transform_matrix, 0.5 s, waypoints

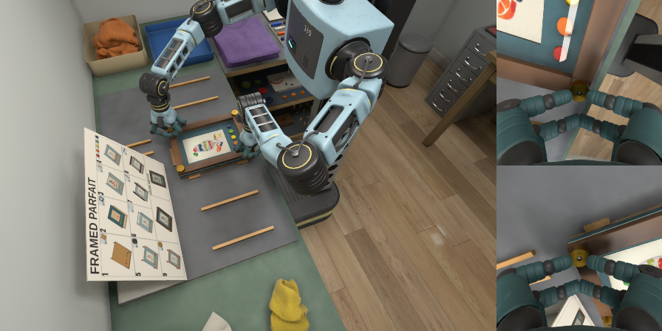R 570 -71 833, 4 8 -100, -94 35 0, 15, tips 19 -15 107, 19 16 107, -19 5 107, -19 -5 107. L 303 114 833, -3 9 -100, -96 -28 0, 15, tips 19 16 107, 19 -15 107, -19 -5 108, -19 5 108. Base. Camera 510 643 1636, -18 -51 -84, -94 34 -1
right matrix: -0.348 -0.937 0.035 0.570 -0.933 0.349 0.083 -0.071 -0.090 -0.004 -0.996 0.833; gripper: 0.015; thumb: 0.019 -0.015 0.107; index: 0.019 0.016 0.107; middle: -0.019 0.005 0.107; ring: -0.019 -0.005 0.107
left matrix: 0.280 -0.960 -0.027 0.303 -0.956 -0.281 0.088 0.114 -0.092 0.001 -0.996 0.833; gripper: 0.015; thumb: 0.019 0.016 0.107; index: 0.019 -0.015 0.107; middle: -0.019 -0.005 0.108; ring: -0.019 0.005 0.108
base: 0.000 0.000 0.000

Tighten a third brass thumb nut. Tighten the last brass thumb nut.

right matrix: -0.426 -0.904 0.044 0.571 -0.900 0.428 0.083 -0.072 -0.093 -0.004 -0.996 0.830; gripper: 0.000; thumb: 0.019 -0.005 0.100; index: 0.019 0.001 0.096; middle: -0.019 -0.009 0.095; ring: -0.019 0.009 0.095
left matrix: 0.195 -0.981 -0.023 0.305 -0.976 -0.196 0.094 0.114 -0.097 0.005 -0.995 0.830; gripper: 0.000; thumb: 0.019 0.005 0.100; index: 0.019 0.000 0.096; middle: -0.019 0.010 0.095; ring: -0.019 -0.010 0.095
